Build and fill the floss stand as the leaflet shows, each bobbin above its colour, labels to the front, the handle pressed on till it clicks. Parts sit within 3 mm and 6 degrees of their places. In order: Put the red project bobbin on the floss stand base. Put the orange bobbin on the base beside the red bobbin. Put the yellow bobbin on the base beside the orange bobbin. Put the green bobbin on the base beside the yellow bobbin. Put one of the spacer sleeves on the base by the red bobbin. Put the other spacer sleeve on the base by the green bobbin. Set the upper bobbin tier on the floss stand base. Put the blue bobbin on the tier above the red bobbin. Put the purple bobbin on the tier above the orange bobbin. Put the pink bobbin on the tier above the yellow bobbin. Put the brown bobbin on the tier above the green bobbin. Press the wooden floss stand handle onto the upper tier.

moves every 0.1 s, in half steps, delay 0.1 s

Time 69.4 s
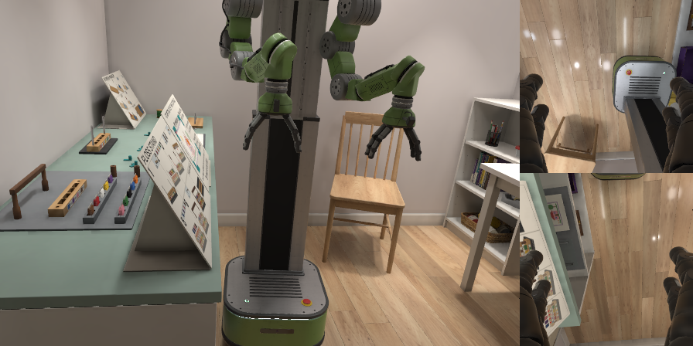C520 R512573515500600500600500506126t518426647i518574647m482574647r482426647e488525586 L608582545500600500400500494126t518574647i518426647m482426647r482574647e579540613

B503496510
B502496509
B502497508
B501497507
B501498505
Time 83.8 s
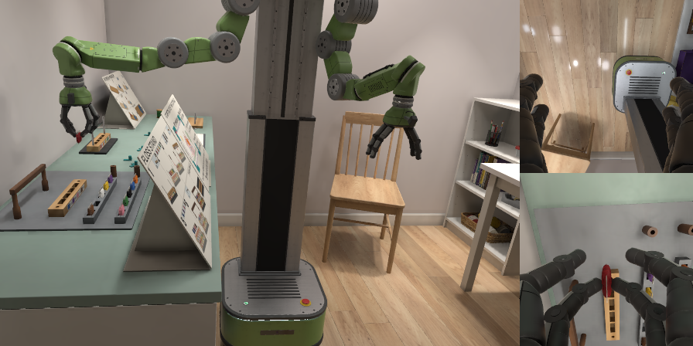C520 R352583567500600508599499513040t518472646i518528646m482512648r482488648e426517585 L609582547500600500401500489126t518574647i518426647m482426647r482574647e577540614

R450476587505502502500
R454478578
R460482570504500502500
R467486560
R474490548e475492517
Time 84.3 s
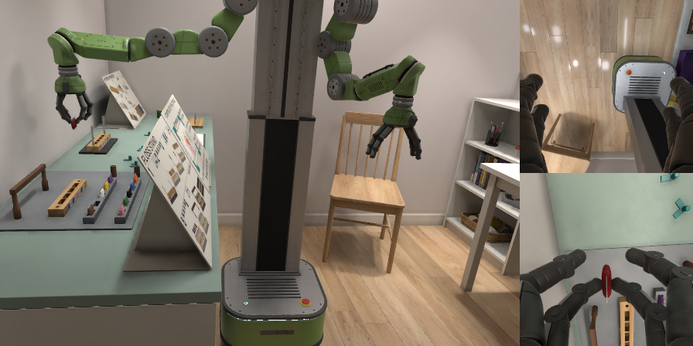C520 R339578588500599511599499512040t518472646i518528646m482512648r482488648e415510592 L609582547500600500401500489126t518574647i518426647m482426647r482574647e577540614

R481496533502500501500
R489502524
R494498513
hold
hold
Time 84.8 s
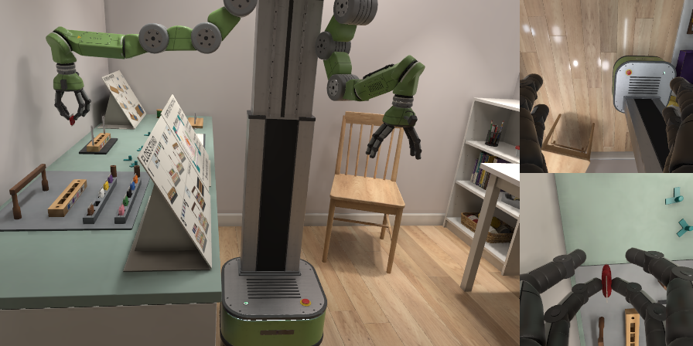C520 R333577597500599512599499512040t518472646i518528646m482512648r482488648e411507596 L609582547500600500401500489126t518574647i518426647m482426647r482574647e578541613

hold
hold
hold
B494500500
B484500501
B472500503
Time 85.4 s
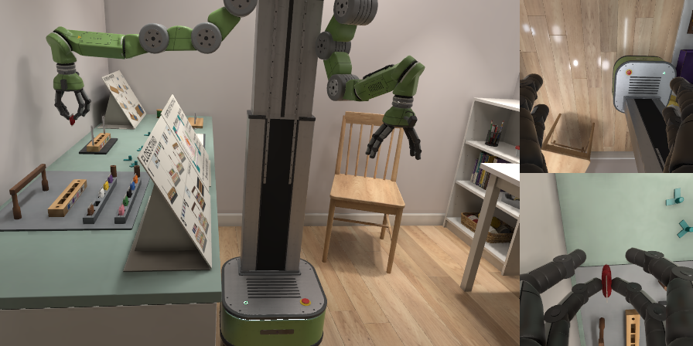C520 R333577598499599513599499512040t518472646i518528646m482512648r482488648e410508599 L609582548500600500401500489126t518574647i518426647m482426647r482574647e577541616

B462500504
B453500504
B446500504
B441500504
B440500504
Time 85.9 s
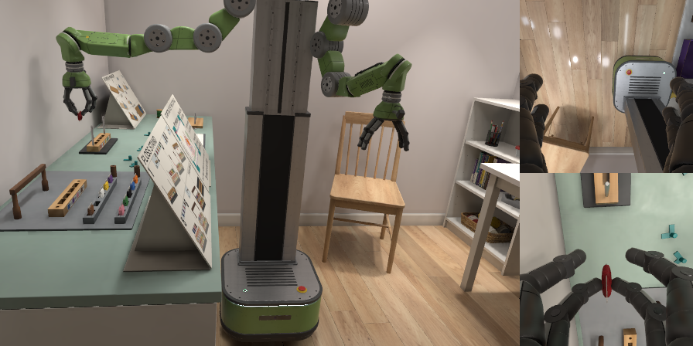C520 R331577622499599512599499513040t518472646i518528646m482512648r482488648e408508622 L607582577500600500401500488126t518574647i518426647m482426647r482574647e574541643

B440500505
B442500505
B446500504
B453500504
B462499503
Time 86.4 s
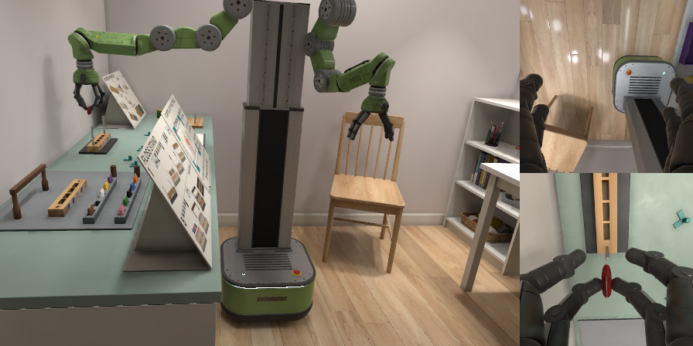C520 R328577649499599512599499515040t518472646i518528646m482512648r482488648e405508650 L605582608500600500401500486126t518574647i518426647m482426647r482574647e571541673

B472500502
R504500493502500501500 B483500501
hold
hold
hold
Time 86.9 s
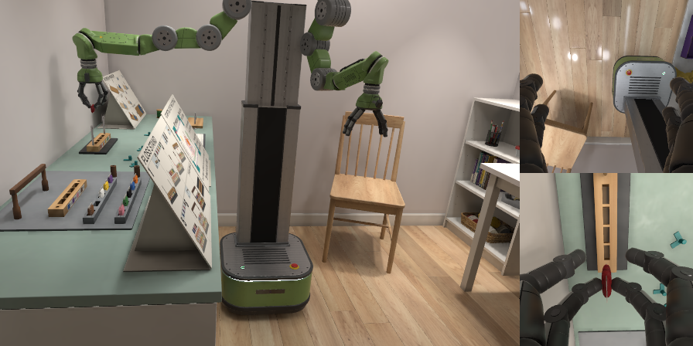C520 R327577656499599512599499515040t518472646i518528646m482512648r482488648e404508657 L604582616500600500401500486126t518574647i518426647m482426647r482574647e570541681

hold
hold
hold
R502500505 L502500505
R502508501e498510499 L502510501e500510500
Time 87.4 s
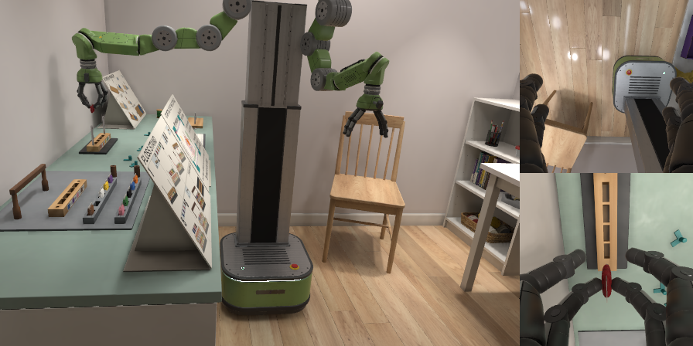C520 R327578656499599512599499515040t518472646i518528646m482512648r482488648e404508657 L604582616500600500401500486126t518574647i518426647m482426647r482574647e570541681

R503522499e498524499 L503526499e500524500
R504536497e500536500 L503540499e499538502
R503548499e498544499 L503550499e499546502
R502554501e498548499 L500554500e499550502
R503548504e498546499 L501548503e499546502
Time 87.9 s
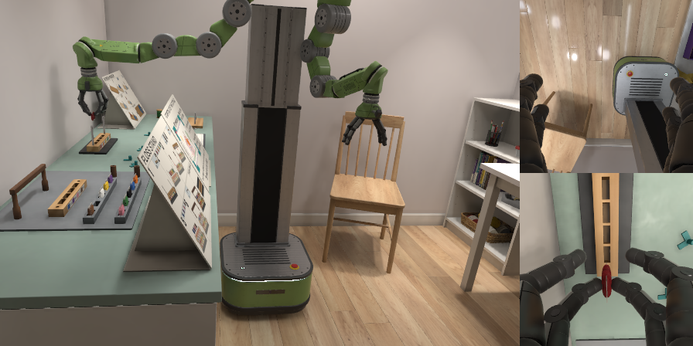C520 R327589655499599512599499515040t518472646i518528646m482512648r482488648e404518657 L604593615500600500401500486126t518574647i518426647m482426647r482574647e570551681

R503540504e500542500 L501540503e500542500
R502538501e500542500 L502542501e500542500
R502542501e498544499 L502544501e500544500
R502542501e498544499 L502544501e500544500
R502542501e500544500 L502544501e499544502
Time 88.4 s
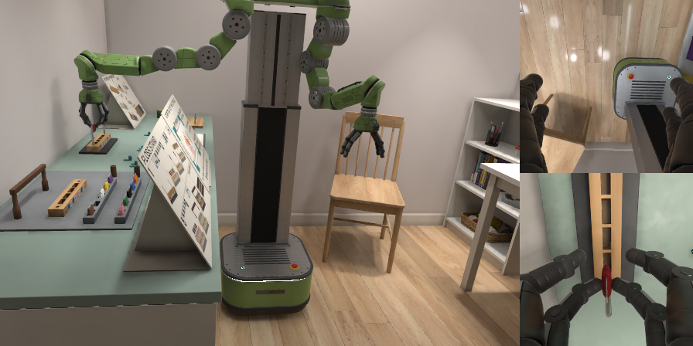C520 R327600655499599512599499515040t518472646i518528646m482512648r482488648e404530657 L604605616500600500401500486126t518574647i518426647m482426647r482574647e570563681

R502538501e500542500 L502540501e500542500
R502528501e500536500 L502530501e501536498
R502512501e500522500 L502516501e500520500
hold
hold
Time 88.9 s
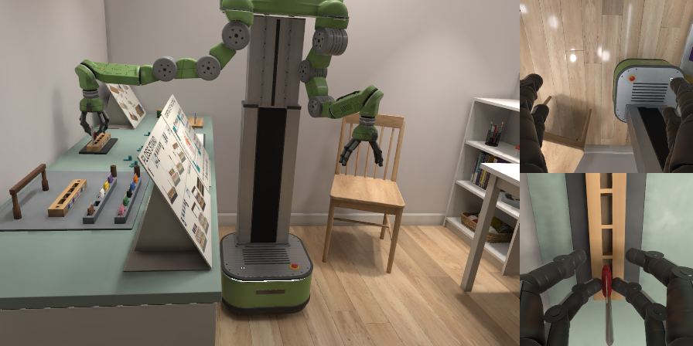C520 R327606655499599512599499515040t518472646i518528646m482512648r482488648e404537657 L604611616500600500401500486126t518574647i518426647m482426647r482574647e570570681

R504500502
hold
hold
R504504500
R506512501501502503500
R505514498
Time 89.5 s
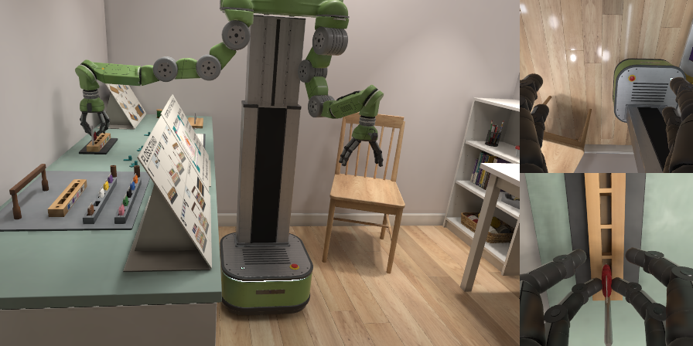C520 R327608655498599513599500515040t518472646i518528646m482512648r482488648e405539657 L604611616500600500401500486126t518574647i518426647m482426647r482574647e570570681

R504508497
R503506499
R502506496
hold
hold
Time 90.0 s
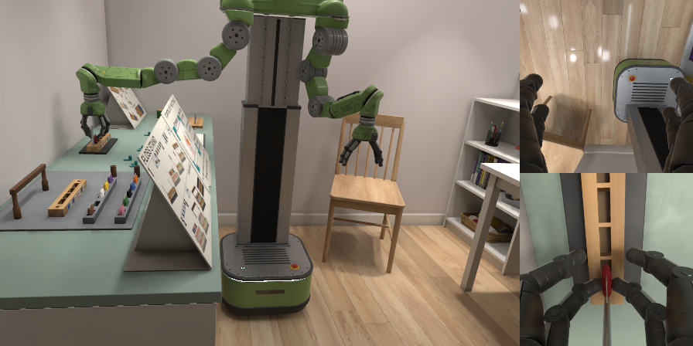C520 R328610654498599513599500515040t518472646i518528646m482512648r482488648e405540657 L604611616500600500401500486126t518574647i518426647m482426647r482574647e570570681

hold
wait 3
R504500500
hold
hold
R500498500
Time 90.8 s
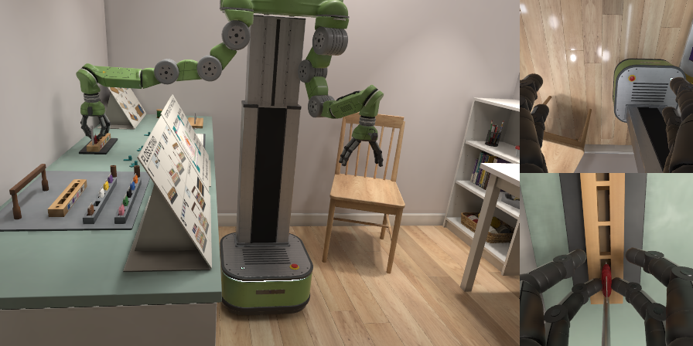C520 R328610654498599513599500515040t518472646i518528646m482512648r482488648e405540657 L604611616500600500401500486126t518574647i518426647m482426647r482574647e570570681

hold
hold
R502498501
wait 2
R502500501
R501502503498500499500
R500508504494500499500
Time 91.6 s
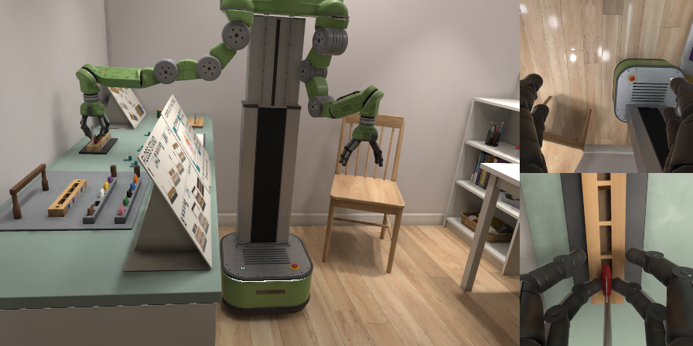C520 R327611654498599512599500515040t518472646i518528646m482512648r482488648e405539657 L604611616500600500401500486126t518574647i518426647m482426647r482574647e570570681

R501512507489500499500
R502514510485500499500
R502514510483500498500
R502508505487500498500
hold
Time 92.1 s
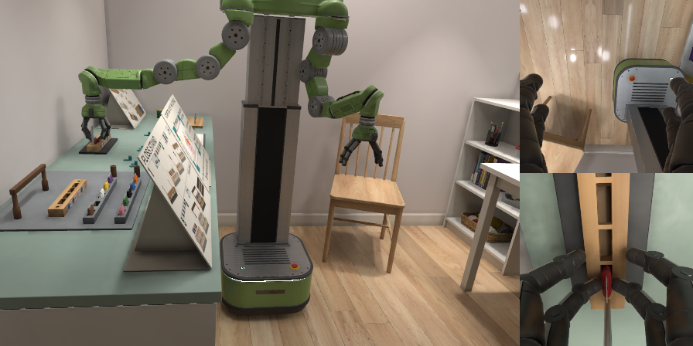C520 R327614656500600501599500515040t518472646i518528646m482512648r482488648e404540661 L604611616500600500401500486126t518574647i518426647m482426647r482574647e570570681

R502500501
hold
Rm500490496r500510496
Rm500496499r500504499
Rm500501500r500499500
Rt500498500i500502500m500501500r500499500
Rt500497500i500503500m500502500r500498500
Rt500496500i500504500m500502500r500498500
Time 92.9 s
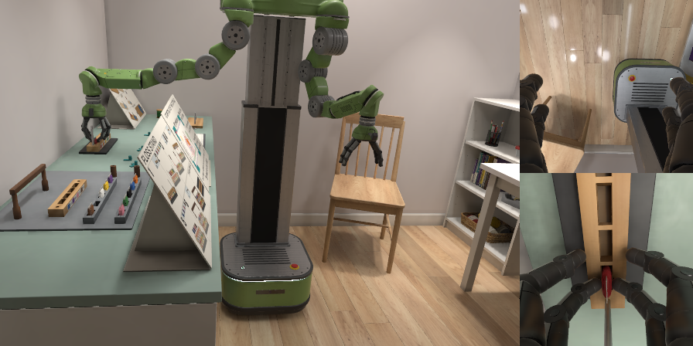C520 R327614656500600500599500515041t518472646i518528646m482513648r482487648e404540661 L604611616500600500401500486126t518574647i518426647m482426647r482574647e570570681

Rt500496500i500504500m500504500r500496500
Rt500499500i500502500m500504499r500496499
Rt500501500i500499500m500508499r500492499
R502496501t500503500i500497500m500512499r500488499
R502488501t500503500i500496500 L502492501
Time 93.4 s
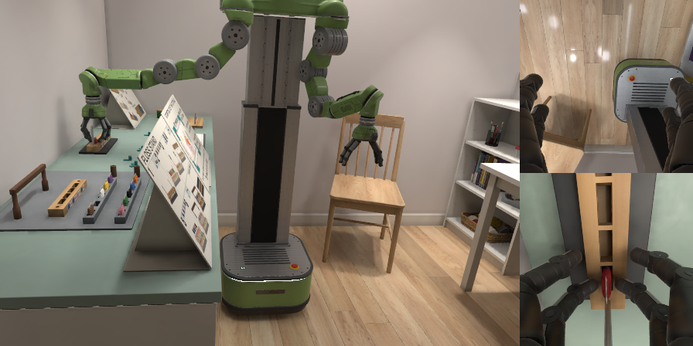C520 R327614656500600500599500515047t518468646i518532646m482519647r482481647e404540661 L604611616500600500401500486126t518574647i518426647m482426647r482574647e570570681

R502476501t500503500e498476499 L502478501e500478500
R502462501e498458499 L502462501e500462500
R502448501e498450499 L502450501e500452500
R504442502e500450500 L502444501e500448500
R502444501e500450500 L502446501e500448500
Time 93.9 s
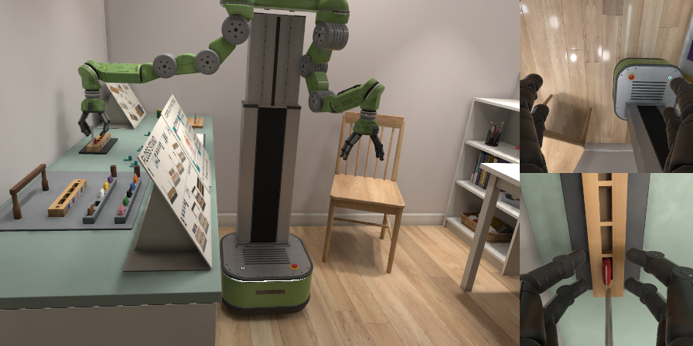C520 R327605656500600500599500515041t518472646i518528646m482528647r482472647e404531661 L604602616500600500401500486126t518574647i518426647m482426647r482574647e570560681

R504452502e498452499 L502452501e500452500
R504456502e498454499 L502458501e499456502
R502454501e498454499 L502456501e500456500
R502456501e498456499 L502458501e500458500
R502458501e498458499 L502462501e499460502
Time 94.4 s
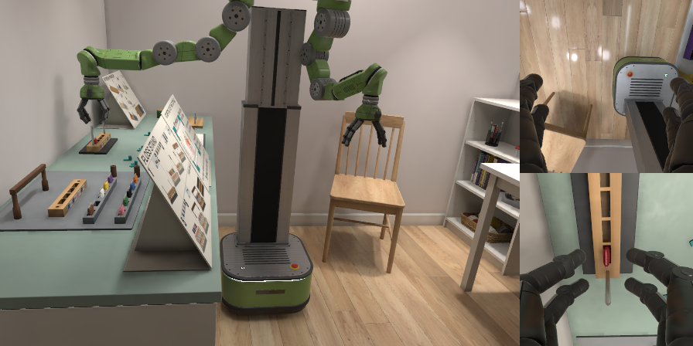C520 R327592656500600500599500515041t518472646i518528646m482528647r482472647e404518661 L604589616500600500401500486126t518574647i518426647m482426647r482574647e570548681

R504466502e498460499 L502470501e499464502
R504480502e498472499 L502482501e499476502
L502494501
hold
hold
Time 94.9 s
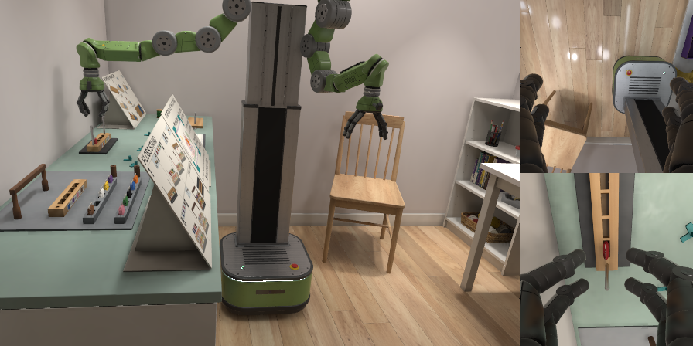C520 R327587656500600500599500515041t518472646i518528646m482528647r482472647e404513661 L604584616500600500401500486126t518574647i518426647m482426647r482574647e570543681

hold
R503496499
R509490491
R514484480
R524482465
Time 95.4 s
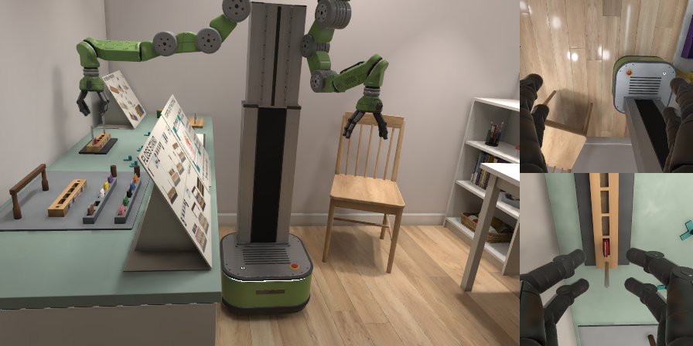C520 R328586654500600500599500515041t518472646i518528646m482528647r482472647e404513661 L604584616500600500401500486126t518574647i518426647m482426647r482574647e570543681

R533484451
R542486436
R549486424
R553488415
R555492411
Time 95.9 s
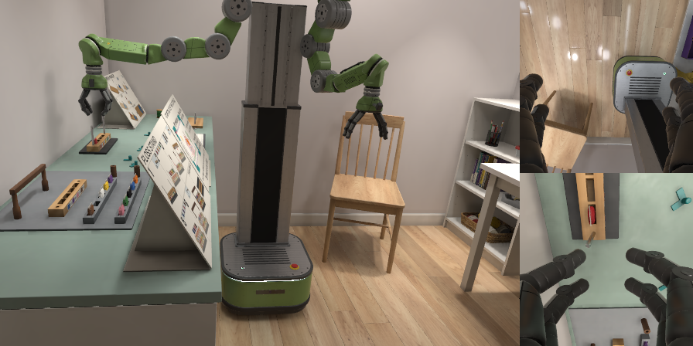C520 R339582635499600500599501514041t518472646i518528646m482528647r482472647e415518653 L604584615500600500401500486126t518574647i518426647m482426647r482574647e570543681

R555494411
R554496413
R550498420
R545500431
R537502442
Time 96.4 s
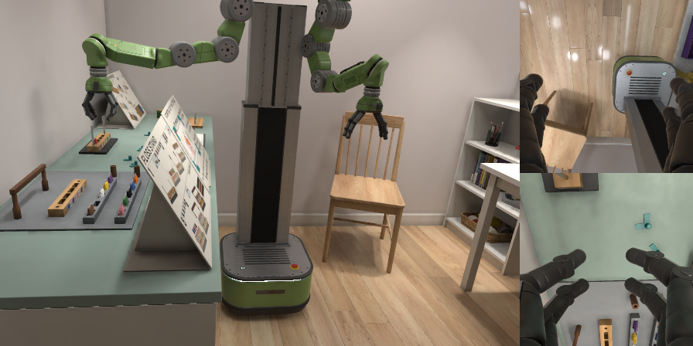C520 R353581613499600501599501515041t518472646i518528646m482528647r482472647e424522644 L604584615500600500401500486126t518574647i518426647m482426647r482574647e570543681

R531506455
R521508470
R513508482
R508506493
hold
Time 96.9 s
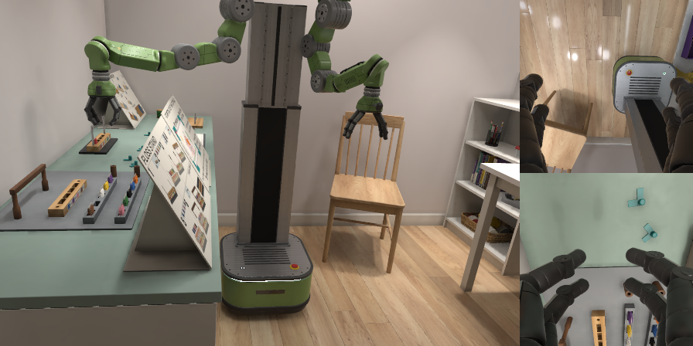C520 R358584605500600501599500515041t518472646i518528646m482528647r482472647e426524641 L604584615500600500401500486126t518574647i518426647m482426647r482574647e570542681

hold
hold
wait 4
B498501500
B492502500
B489502500
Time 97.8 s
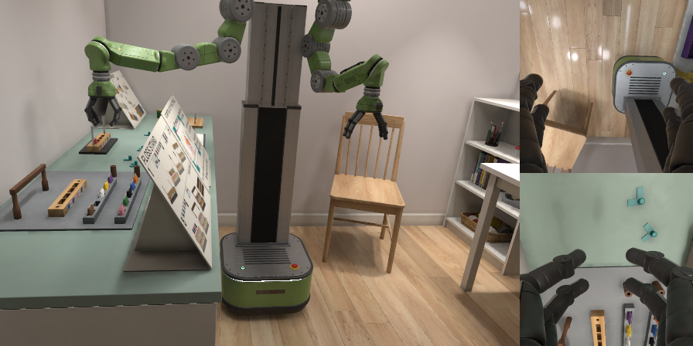C520 R358584606500600501599500515041t518472646i518528646m482528647r482472647e426524642 L604584616500600500401500486126t518574647i518426647m482426647r482574647e570542683

B492502500
hold
hold
hold
R501500494
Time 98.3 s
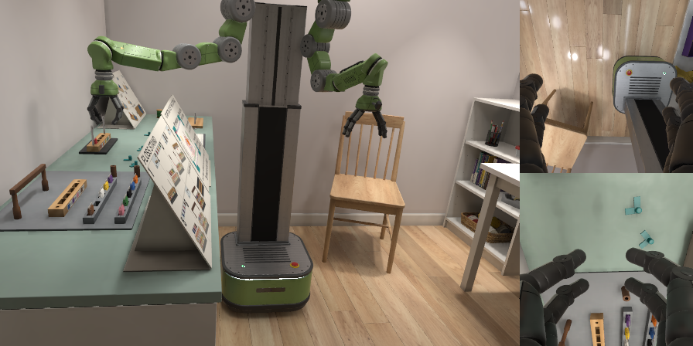C520 R358584609500600500599500515041t518472646i518528646m482528647r482472647e427524645 L605584619500600500401500486126t518574647i518426647m482426647r482574647e570542685

hold
hold
hold
hold
hold
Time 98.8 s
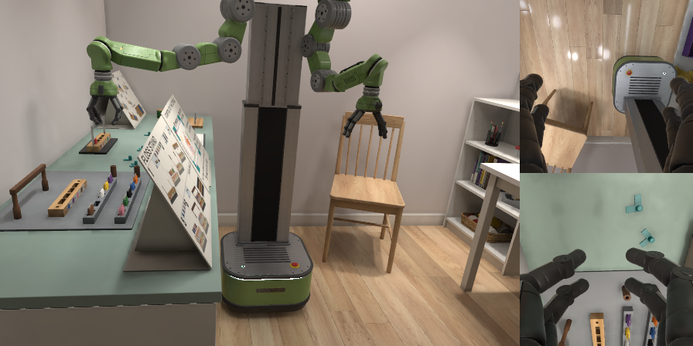C520 R358584609500600500599500514041t518472646i518528646m482528647r482472647e427524645 L605584619500600500401500486126t518574647i518426647m482426647r482574647e570542685

R510496489
R519496478
R529502468
R539508457
R550514444
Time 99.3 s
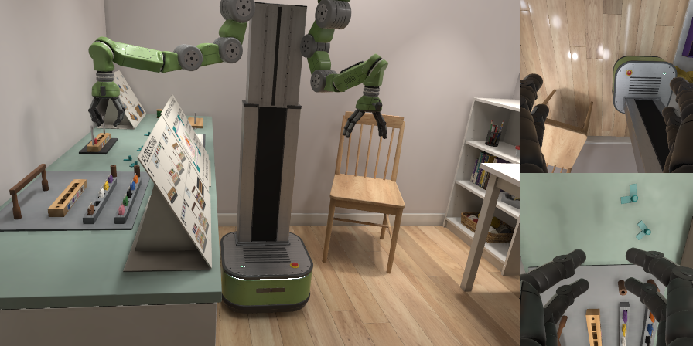C520 R364585602500600501599500514041t518472646i518528646m482528647r482472647e430525642 L605584619500600500401500486126t518574647i518426647m482426647r482574647e570543685

R559522433
R565530427
R566532423
R565534423
R566534423
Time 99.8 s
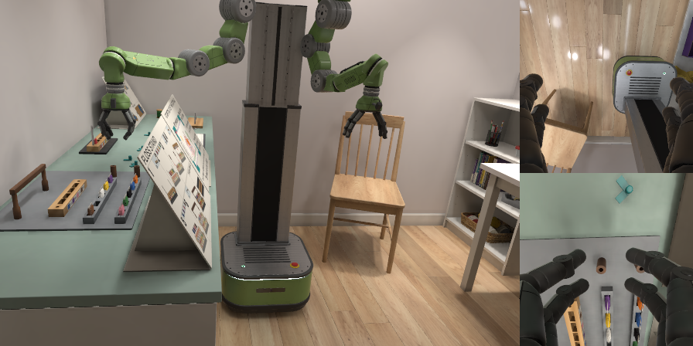C520 R380593582500600501599500515041t518472646i518528646m482528647r482472647e437529634 L605584619500600500401500486126t518574647i518426647m482426647r482574647e570542685

R566534425
R562536428
R557534434497498501500
R550532442
R541528453
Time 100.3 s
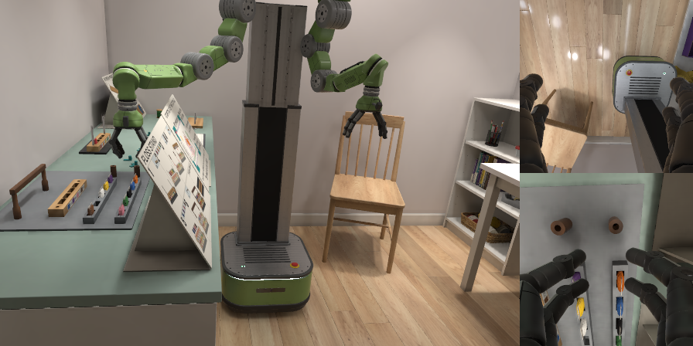C520 R396603563499600501599500515041t518472646i518528646m482528647r482472647e441530625 L605584619500600500401500486126t518574647i518426647m482426647r482574647e570542685

R531524464498500499500
R522520477
R516516486
hold
hold
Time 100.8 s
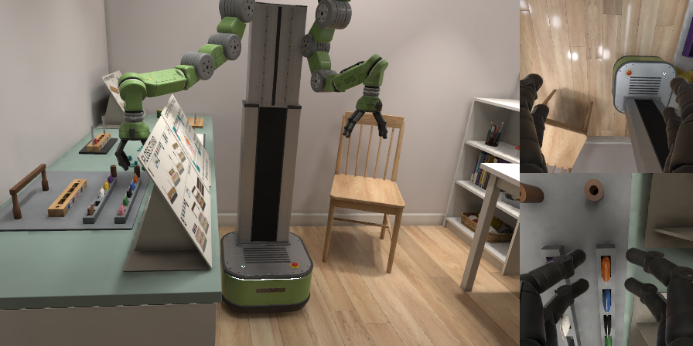C520 R402608556500600501599500515041t518472646i518528646m482528647r482472647e442530620 L605584619500600500401500486126t518574647i518426647m482426647r482574647e570542685

R501498503
hold
R502498501
Re499486497 Le501502498
hold
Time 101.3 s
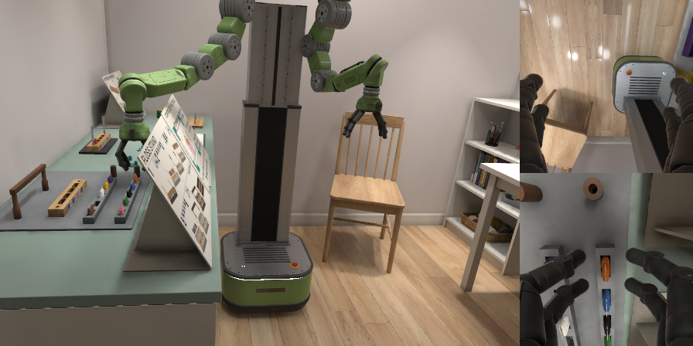C520 R402608556500600500599500515041t518472646i518528646m482528647r482472647e442529620 L605584619500600500401500486126t518574647i518426647m482426647r482574647e570543685

hold
hold
hold
hold
R501512503
R499524502
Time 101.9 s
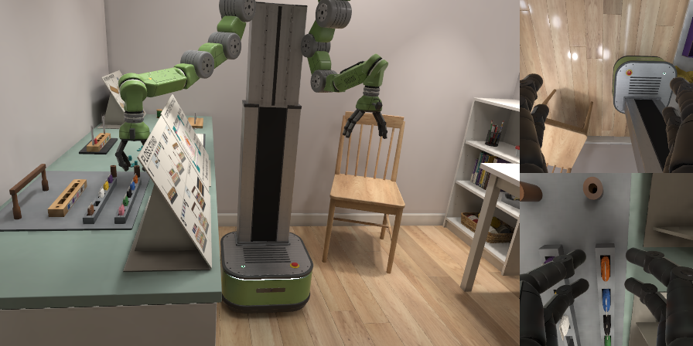C520 R401609556500600500599500515041t518472646i518528646m482528647r482472647e442528619 L605584619500600500401500486126t518574647i518426647m482426647r482574647e570543685

R499528502
R501524503
R501520503497500501500
R501516503
hold
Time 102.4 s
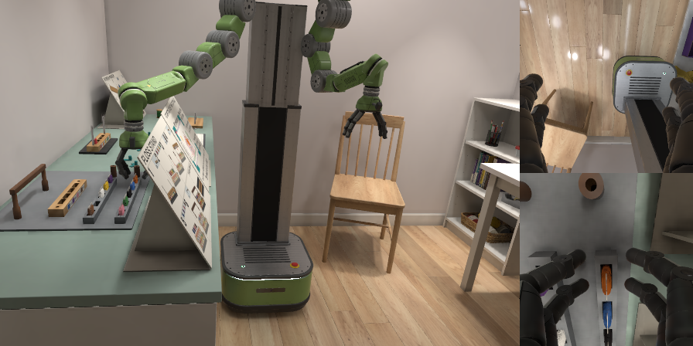C520 R401616556500600500599500515041t518472646i518528646m482528647r482472647e441529618 L605584619500600500401500486126t518574647i518426647m482426647r482574647e570543685

R501500503
hold
hold
Rm500491500r500509500
Rm500489500r500512500
Rm500488500r500512500
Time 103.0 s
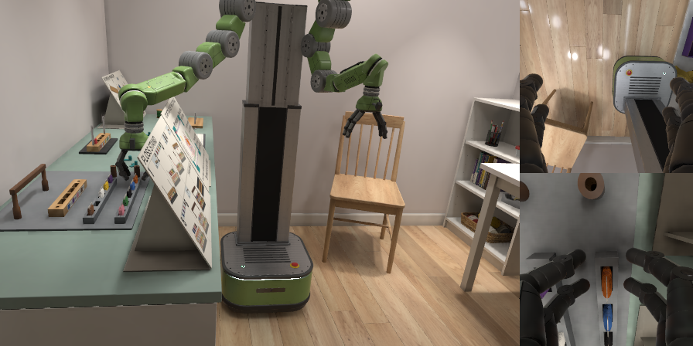C520 R401617556500600499599500515041t518472646i518528646m482523647r482477647e441529618 L605584619500600500401500486126t518574647i518426647m482426647r482574647e570543685

Rm500488499r500512499
Rm500487498r500513498
Rm500488497r500512497
Rm500488497r500512497
Rm500486495r500514495
Rr500514495
Rm500486495
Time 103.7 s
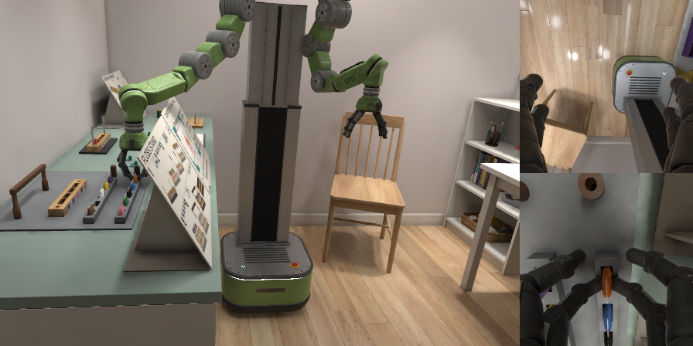C520 R401616556500600499599500515041t518472646i518528646m482512647r482488647e441529618 L605584619500600500401500486126t518574647i518426647m482426647r482574647e570543685

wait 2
R502490501
R502480501
R501466503
R503458504
R503456504
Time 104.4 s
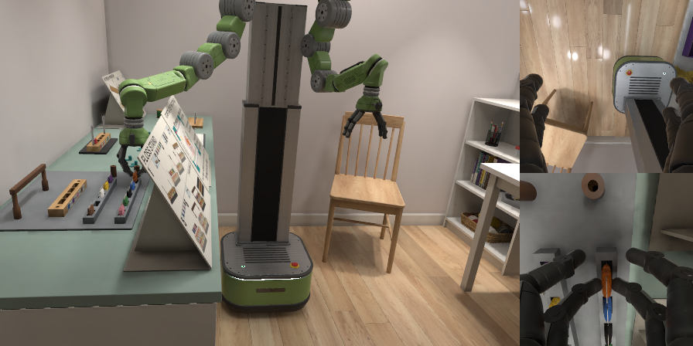C520 R401610556500600499599501515041t518472646i518528646m482512647r482488647e442529620 L605584619500600500401500486126t518574647i518426647m482426647r482574647e570543685

R501460503
R501474503
hold
hold
hold
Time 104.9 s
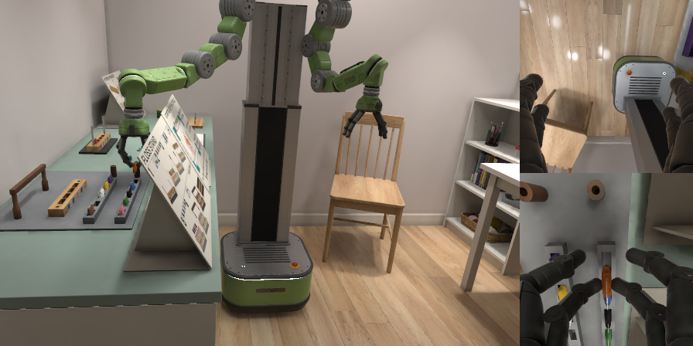C520 R401605556500600499599500516041t518472646i518528646m482512647r482488647e442529621 L605584619500600500401500486126t518574647i518426647m482426647r482574647e570543685

R493490514
R484480528
R474476545503500499500
R465474558
R454474571502500501500
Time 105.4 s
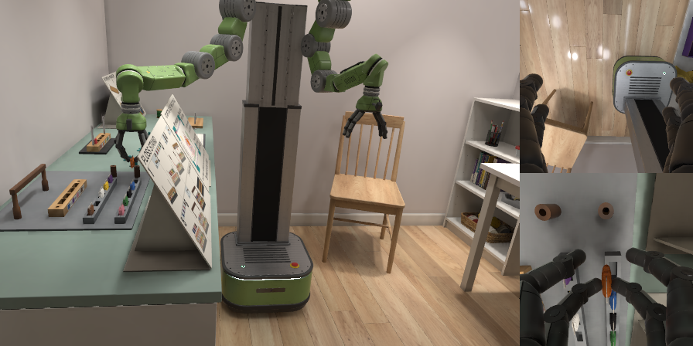C520 R397602563500600500599500515041t518472646i518528646m482512647r482488647e442529624 L605584619500600500401500486126t518574647i518426647m482426647r482574647e570543685

R447472581504500502500
R442472587
R441472589504500500500
R441472589504500500500
R441472589504500500500
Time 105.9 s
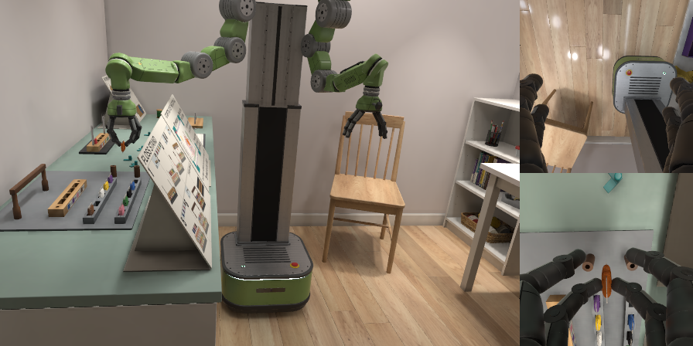C520 R380594587499600502599500515041t518472646i518528646m482512647r482488647e438530637 L605584619500600500401500486126t518574647i518426647m482426647r482574647e570543685

R443474590504500500500
R442474592
R442474592504500500500e475478528
R441474589
R441474589504500502500
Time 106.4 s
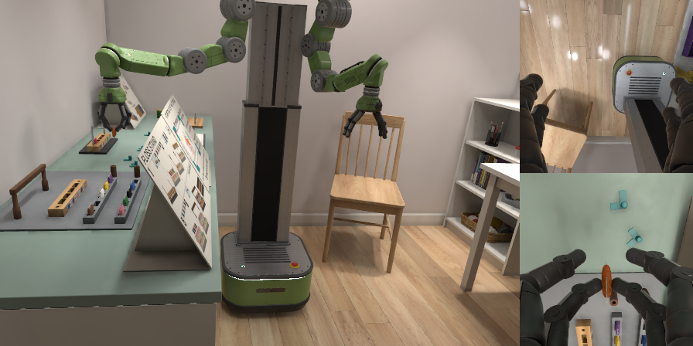C520 R363587611500600505599500516041t518472646i518528646m482512647r482488647e431525646 L605584619500600500401500486126t518574647i518426647m482426647r482574647e570542685

R442478592505500503500
R440476591
R443476590504500502500
R442476592504502502500
R440476591504500502500
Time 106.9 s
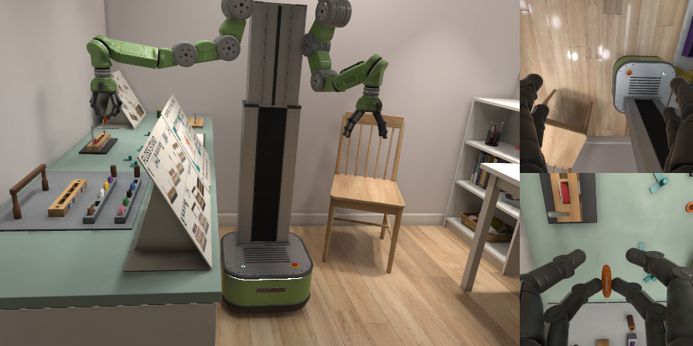C520 R347582635499600508599500515041t518472646i518528646m482512647r482488647e421520653 L605584619500600500401500486126t518574647i518426647m482426647r482574647e570542685

R441478589504500500500
R444480588
R447482581504500502500
R453484573
R462488559
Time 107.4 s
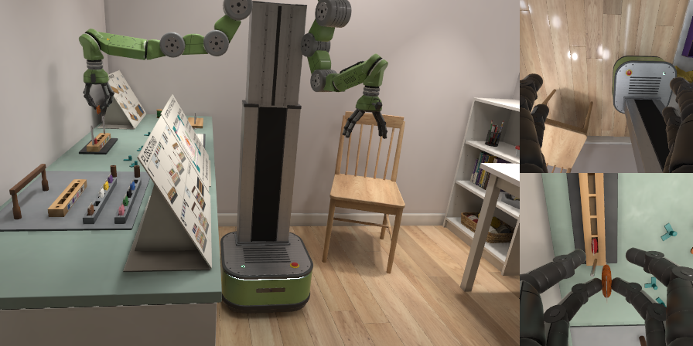C520 R332577657499599510599499515041t518472646i518528646m482512647r482488647e409512661 L604584619500600500401500486126t518574647i518426647m482426647r482574647e570542685

R469492549
R480498537503500504500
R488500525
R494502513
R498498504500500500500
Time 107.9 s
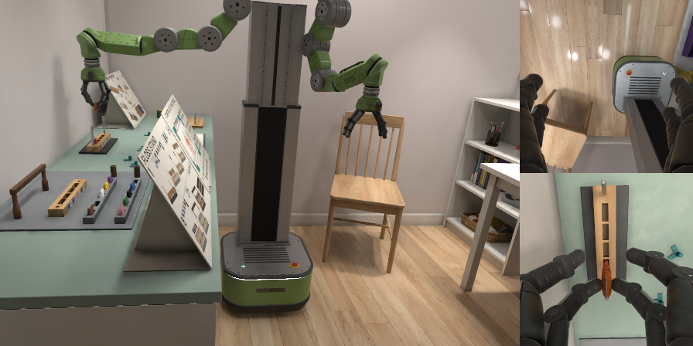C520 R326577666498599512599500515041t518472646i518528646m482512647r482488647e404509664 L605584619500600500401500486126t518574647i518426647m482426647r482574647e570542685

hold
hold
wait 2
R502500501e500500500 L502504501e500508500
R502512501e500510500 L502514501e500518500
R503526499e500524500 L502528501e500526500
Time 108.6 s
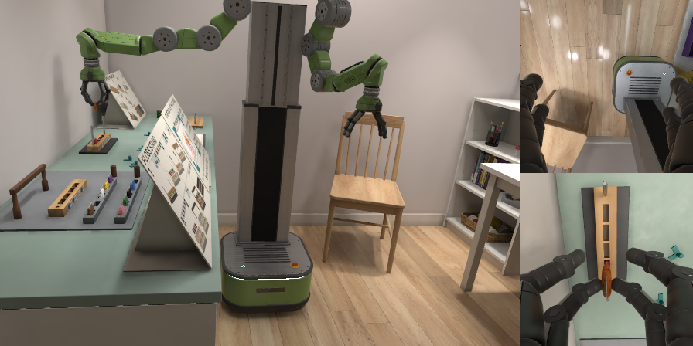C520 R326577666498599512599500515041t518472646i518528646m482512647r482488647e404510664 L604584619500600500401500486126t518574647i518426647m482426647r482574647e570544684

R503540499e498532499 L502540501e499534502
R502542501e498536499 L502544501e499538502
R502538501e500538500 L502540501e499538502
R502532501e500536500 L502536501e500536500
R504532502e500536500 L502536501e500536500
